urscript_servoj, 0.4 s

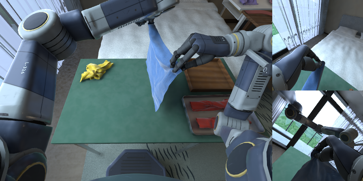R joints 40 46 -21 105 113 -103 -33, 341 -124 1181, -1 64 -77, -1 77 64, 0, tips 14 38 125, 25 48 125, 6 52 127, -10 43 56, -22 42 51. L joints -3 99 -82 64 44 -92 131, 626 -60 1182, 53 -37 -77, -57 -82 0, 0, tips 17 -38 125, 17 -51 126, 6 -45 62, -10 -43 56, -22 -42 51. Torso joints 599. Base. Head 0 57. Camera 72 -1 1452, 56 0 -83, 0 -100 0
servoj([0.7020, 0.8025, -0.3625, 1.8399, 1.9637, -1.7894, -0.5832]) # right
rq_move(255) # right
set_thumb([0.014, 0.038, 0.125]) # right
set_index([0.025, 0.048, 0.125]) # right
set_middle([0.006, 0.052, 0.127]) # right
set_ring([-0.010, 0.043, 0.056]) # right
set_little([-0.022, 0.042, 0.051]) # right
servoj([-0.0608, 1.7301, -1.4367, 1.1127, 0.7692, -1.5974, 2.2895]) # left
rq_move(255) # left
set_thumb([0.017, -0.038, 0.125]) # left
set_index([0.017, -0.051, 0.126]) # left
set_middle([0.006, -0.045, 0.062]) # left
set_ring([-0.010, -0.043, 0.056]) # left
set_little([-0.022, -0.042, 0.051]) # left
set_torso([0.599])
set_base([0.000, 0.000, 0.0000])
set_head([-0.0010, 0.9988])

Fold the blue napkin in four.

servoj([0.7024, 0.8008, -0.3625, 1.8383, 1.9629, -1.7904, -0.5861]) # right
rq_move(254) # right
set_thumb([0.019, 0.068, 0.112]) # right
set_index([0.019, 0.035, 0.119]) # right
set_middle([0.005, 0.037, 0.118]) # right
set_ring([-0.011, 0.042, 0.056]) # right
set_little([-0.021, 0.041, 0.051]) # right
servoj([-0.0620, 1.7263, -1.4383, 1.1104, 0.7663, -1.5940, 2.2908]) # left
set_thumb([0.018, -0.064, 0.114]) # left
set_index([0.021, -0.027, 0.114]) # left
set_middle([0.006, -0.045, 0.063]) # left
